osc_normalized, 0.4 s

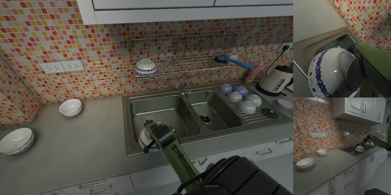R 406 -234 87, 1 -18 -98, 100 -4 2, 96, tips 16 -20 118, 21 123 112, 4 122 114, -13 117 114. Base. Head -29 43. Camera 124 -40 702, 64 -35 -68, -48 -88 0

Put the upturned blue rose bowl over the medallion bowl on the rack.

[-0.002, -0.002, 0.000, 0.000, 0.000, 0.000, -1.00, -0.011, -0.001, 0.001, 0.000, 0.000, 0.000, 0.000, 0.000, 0.000, 0.000, 0.000, 0.000, 0.000, 0.000, -0.005, 0.000, 0.000]
